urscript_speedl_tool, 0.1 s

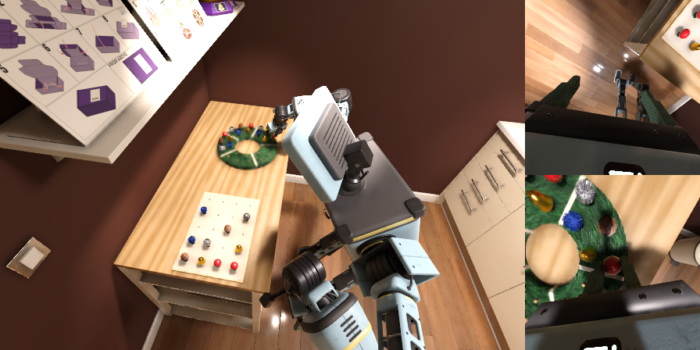R 91 937 1198, -15 94 30, 89 0 46, 30. L 101 733 201, -1 100 0, -18 0 98, 110. Base. Camera 1837, 2 73 68, 100 -3 0

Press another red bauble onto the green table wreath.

speedl(in_tool([-0.014, -0.003, 0.042, 0.00, 0.00, 0.00]), a=5) # right
rq_move(255) # right
speedl(in_tool([0.000, 0.000, 0.000, 0.00, 0.00, 0.00]), a=5) # left
rq_move(0) # left
set_base([0.000, 0.000, 0.00])
